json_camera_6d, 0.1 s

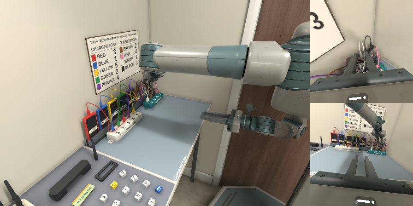R 245 61 861, -86 -13 49, 50 -41 76, 26. L -56 -160 1225, -32 16 93, 92 -19 35, 30. Base. Camera 569, -1 -89 -46
{"right": {"position": [0.245, 0.061, 0.861], "rotation": [-0.101, -0.901, -0.423, 0.500, -0.413, 0.761], "gripper": 0.026}, "left": {"position": [-0.056, -0.160, 1.225], "rotation": [-0.235, -0.968, 0.084, 0.918, -0.193, 0.348], "gripper": 0.030}, "base": [0.000, 0.000, 0.000]}

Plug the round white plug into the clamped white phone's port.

{"right": {"position": [0.244, 0.062, 0.862], "rotation": [-0.102, -0.901, -0.422, 0.500, -0.414, 0.761], "gripper": 0.026}, "left": {"position": [-0.056, -0.161, 1.222], "rotation": [-0.239, -0.967, 0.084, 0.917, -0.196, 0.348], "gripper": 0.030}, "base": [0.000, 0.000, 0.000]}
